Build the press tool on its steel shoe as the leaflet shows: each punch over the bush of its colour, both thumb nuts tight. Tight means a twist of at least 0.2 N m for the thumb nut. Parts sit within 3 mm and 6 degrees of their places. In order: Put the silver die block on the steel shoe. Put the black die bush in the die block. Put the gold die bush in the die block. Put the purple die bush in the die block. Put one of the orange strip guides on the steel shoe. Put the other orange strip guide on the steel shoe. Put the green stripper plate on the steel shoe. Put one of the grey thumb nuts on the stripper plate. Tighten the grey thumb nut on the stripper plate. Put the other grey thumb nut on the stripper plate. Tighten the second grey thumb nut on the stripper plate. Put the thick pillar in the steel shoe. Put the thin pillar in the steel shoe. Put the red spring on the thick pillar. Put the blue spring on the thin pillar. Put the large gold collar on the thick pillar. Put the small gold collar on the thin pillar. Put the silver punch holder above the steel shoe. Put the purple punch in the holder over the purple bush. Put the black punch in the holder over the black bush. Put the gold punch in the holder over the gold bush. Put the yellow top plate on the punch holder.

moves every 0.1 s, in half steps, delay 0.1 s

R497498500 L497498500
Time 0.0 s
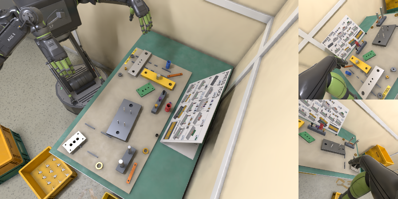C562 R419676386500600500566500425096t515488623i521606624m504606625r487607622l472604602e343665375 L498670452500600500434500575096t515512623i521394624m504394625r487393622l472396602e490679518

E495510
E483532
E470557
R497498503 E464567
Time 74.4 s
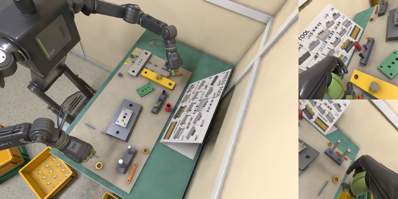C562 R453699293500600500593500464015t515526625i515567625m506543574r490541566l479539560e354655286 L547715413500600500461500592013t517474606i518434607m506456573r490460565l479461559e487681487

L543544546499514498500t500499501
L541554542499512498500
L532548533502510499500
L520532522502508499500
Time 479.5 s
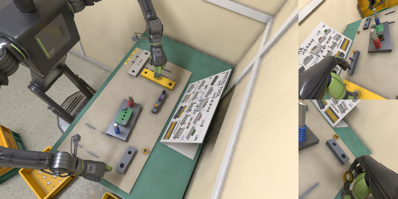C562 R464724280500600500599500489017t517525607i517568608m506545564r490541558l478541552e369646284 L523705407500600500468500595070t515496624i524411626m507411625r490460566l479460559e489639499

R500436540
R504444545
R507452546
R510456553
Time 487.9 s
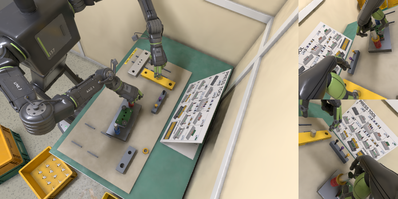C562 R493712365500600500599500489027t516518607i516577607m506543573r490541563l479538557e426641307 L523705407500600500468500595070t515496624i524411626m507411625r490460566l479460559e489639499

Rr500500502
Rm500500501l500501501
R496494500r500499501
R497484499e501484502
R497472499
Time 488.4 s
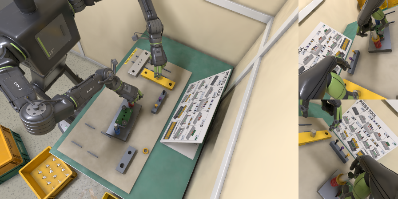C562 R493712365500600500599500489027t516518607i516577607m506543576r490541565l478539559e426641307 L523705407500600500468500595070t515496624i524411626m507411625r490460566l479460559e489639499

R497464499m500500499
R497462499
R497462499m500500499
R497466499
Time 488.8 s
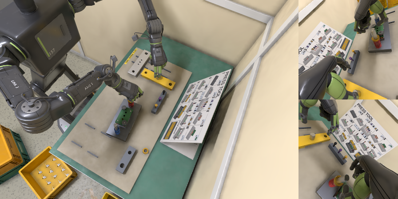C562 R493705365500600500599500489027t516518607i516577607m506544575r490540566l478539560e425636307 L523705407500600500468500595070t515496624i524411626m507411625r490460566l479460559e489639499

R497478499
hold
hold
hold
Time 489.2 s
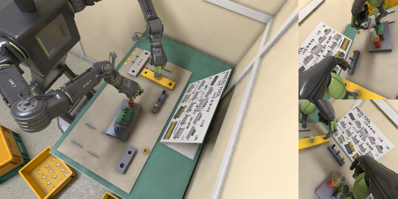C562 R493701365500600500599500489027t516518607i516577607m506544575r490540566l478539560e424634307 L523705407500600500468500595070t515496624i524411626m507411625r490460566l479460559e489639499

R506496486500504500500t500501500i500499500
R517494467500506500500t500504499i500497499m500500498r500500499l501500499
R527492446500510500500t500502500i500499500m500500499r500500501l501500500
R533494432500512500500t500503499i500497499m500500498r500500499l500500499e488498490
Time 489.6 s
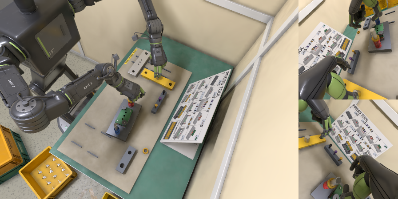C562 R496700361499600500599501486024t516520606i516575607m506544574r490540565l479539559e423634306 L523705407500600499468500595070t515496624i524411626m507411625r490460566l479460559e489639499

R535496427499514498500t500499500i500499500m500500501r500500501l500500501e489498492
R534498425499514498500e491504491
R531500422500514500500i500501501
R529504419500514500500
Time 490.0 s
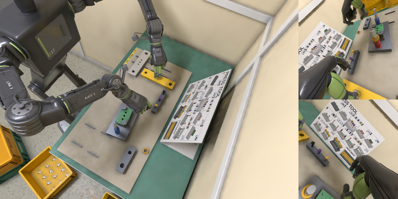C562 R505700344500600500597500476024t516520606i517574607m506543574r490540566l479539560e421634304 L523705407500600499468500595070t515496624i524411626m507411625r490460566l479460559e489639499

R526514416499516498500
R524520417499516498500
R518526420500514500500
R515530426500514500500e502520499
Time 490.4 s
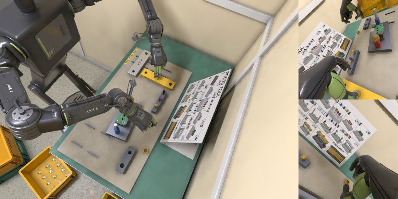C562 R511704326499600500594501465025t516519606i517574608m506544574r490540566l479539560e419638302 L523705407500600500468500595070t515496624i524411626m507411625r490460566l479460559e489639499

R511534437499516498500e505518502
R511538446499514498500
R508548454499512498500
R506556462499510498500
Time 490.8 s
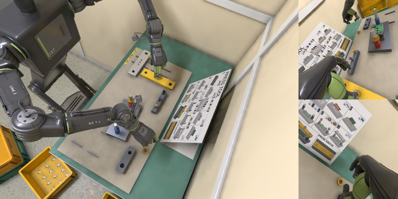C562 R514712312499600500589501455025t516519606i517574608m506544574r490540566l479539560e420642302 L523705407500600500468500595070t515496624i524411626m507411625r490460566l479460559e489639499

R503568465499508498500
R501572470499508498500
R498564479500508500500e514536515
R498548487e514524515
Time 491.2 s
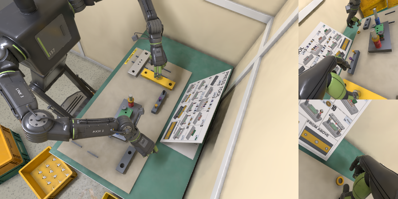C562 R515728305500600500586500449025t516519606i517574608m506544574r490540566l479539560e422652303 L523705407500600500468500595070t515496624i524411626m507411625r490460566l479460559e489639499

R497524495
hold
R496498500
hold
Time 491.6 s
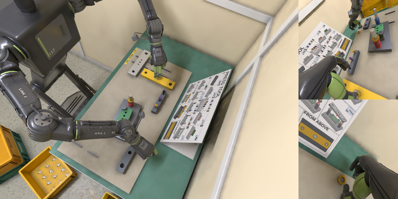C562 R515732304500600500586501448025t516519606i517574608m506544574r490540566l479539560e423655305 L523705407500600500468500595070t515496624i524411626m507411625r490460566l479460559e489639499

hold
R497502499
R497508499
R498512501
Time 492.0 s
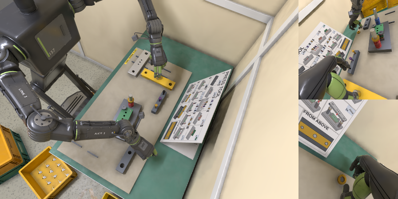C562 R515733304500600500586500448025t516519606i517574608m506544574r490540566l479539560e423655305 L523705407500600500468500595070t515496624i524411626m507411625r490460566l479460559e489639499

R496516502
R496518500
R496518500
R497520499
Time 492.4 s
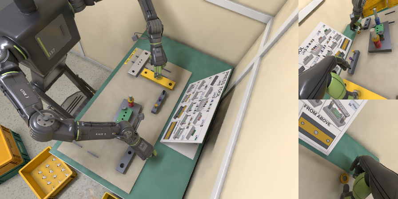C562 R515737304500600500586500449025t516519606i517574608m506544574r490540566l479539560e424657306 L523705407500600500468500595070t515496624i524411626m507411625r490460566l479460559e489639499

R497520499
R497514499
R497508499
hold
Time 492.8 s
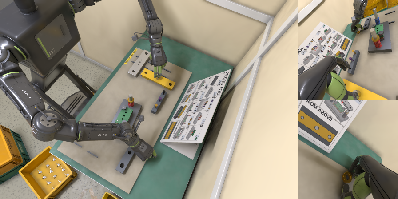C562 R515741304500600500586501448025t516519606i517574608m506544574r490540566l479539560e424660307 L523705407500600500468500595070t515496624i524411626m507411625r490460566l479460559e489639499

hold
R496498500
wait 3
R499498503
R498500505
hold
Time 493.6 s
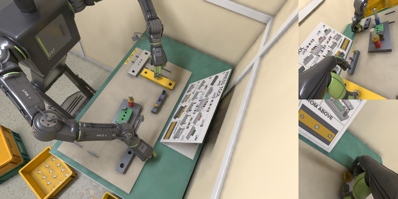C562 R515742304500600500586500448025t516519606i517574608m506544574r490540566l479539560e424661307 L523705407500600500468500595070t515496624i524411626m507411625r490460566l479460559e489639499

hold
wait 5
Rt501504500i501495500
hold
Ri500495500
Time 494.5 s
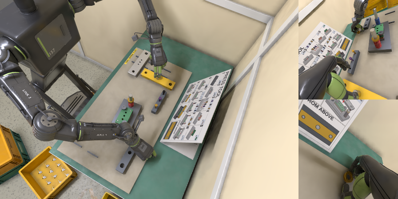C562 R515742304500600500586500448022t517521606i517572608m506544574r490540566l479539560e424661307 L523705407500600500468500595070t515496624i524411626m507411625r490460566l479460559e489639499

Ri500495500
Rt500502500i500495500
Rt500503500i501495500
Rt500502500i500501500
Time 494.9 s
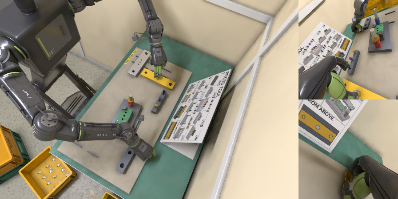C562 R515742304500600500586500448016t517524606i517567608m506544574r490540566l479539560e424661307 L523705407500600500468500595070t515496624i524411626m507411625r490460566l479460559e489639499

Rt500501499i500498499m500500499r500500499l500500499
Rt500502499i500496498m500500497r500500497l500500497
hold
Rt500503499i501495499m500500497r500500497l501500497
Rm500500497r500500497
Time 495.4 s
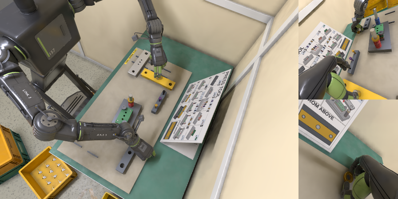C562 R515742304500600500586500448015t517525606i517566607m506544571r490540563l479539557e424661307 L523705407500600500468500595070t515496624i524411626m507411625r490460566l479460559e489639499

Rm500500497l501501498
Rm500500497r500500497l500500498
hold
R496494502m500500497r500501498l500501498
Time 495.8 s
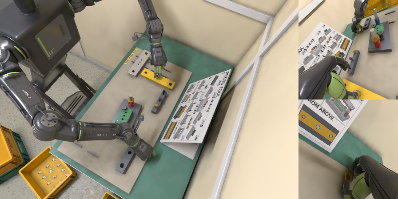C562 R515742304500600500586500448014t517526606i518566608m506544568r490540560l479540554e424661307 L523705407500600500468500595070t515496624i524411626m507411625r490460566l479460559e489639499

R496486502
R497480499
R497478499m500501499r500501499l500501499
R498482501
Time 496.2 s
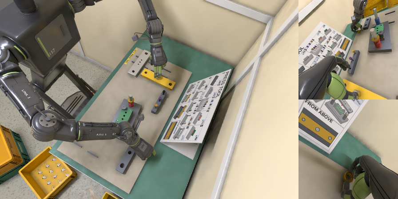C562 R515740304500600500586500448014t517526606i518567608m506544565r490541559l479541553e424660307 L523705407500600500468500595070t515496624i524411626m507411625r490460566l479460559e489639499

hold
hold
hold
R496484500
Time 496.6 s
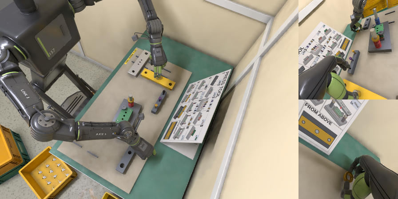C562 R515738304500600500586500448015t517526606i518567608m506545565r490542558l478541552e424659306 L523705407500600500468500595070t515496624i524411626m507411625r490460566l479460559e489639499

R496468500
R497450499e499470494
R496440502
R495432503500502500500
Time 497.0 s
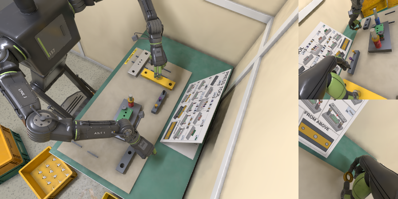C562 R515731304500600500586500448015t517526606i518567608m506545565r490542558l478541552e423655305 L523705407500600500468500595070t515496624i524411626m507411625r490460566l479460559e489639499

R493430504
R489428505
R486428507e486460489
R481434512e486460489
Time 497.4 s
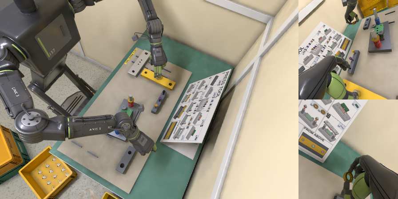C562 R514715305500600500585500448015t517526606i518567608m506545565r490542558l478541552e420647302 L523705407500600500468500595070t515496624i524411626m507411625r490460566l479460559e489639499

R474444515e484468490
R467456519e478476486
R459464525e475478486
R450468529e470478484
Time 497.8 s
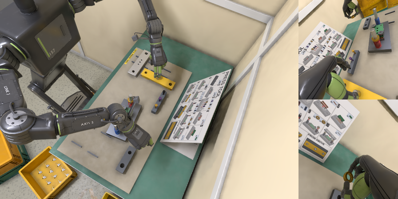C562 R508704309500600500585500448015t517526606i518567608m506545565r490542558l478541552e415639299 L523705407500600500468500595070t515496624i524411626m507411625r490460566l479460559e489639499

R440474532e466482481
R437484531e466488481
R439492530e468492485
R440500532e471496487
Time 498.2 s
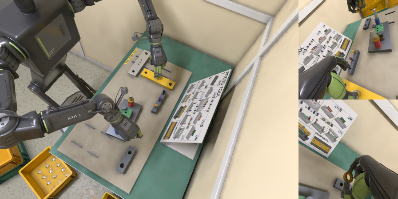C562 R495700316500600500585500448015t517526606i518567608m506545565r490542558l478541552e407635295 L523705407500600500468500595070t515496624i524411626m507411625r490460566l479460559e489639499

R439502535e474498488
R441506534e477502489
R447512528e482506491
R460520522e490510494
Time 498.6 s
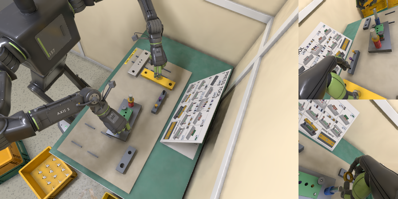C562 R483701323500600500585500448015t517526606i518567608m506545565r490542558l478541552e401634292 L523705407500600500468500595070t515496624i524411626m507411625r490460566l479460559e489640499

R474522515e498510496
R487516509
R495504503
hold
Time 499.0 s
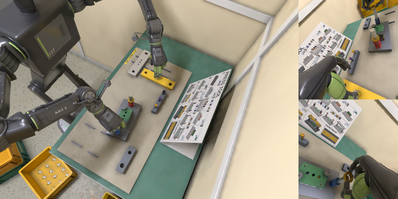C562 R478705326500600500585500448015t517526606i518567608m506545565r490542558l478541552e399636291 L523705407500600500468500595070t515496624i524411626m507411625r490460566l479460559e489639499

hold
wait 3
R500496500
hold
hold
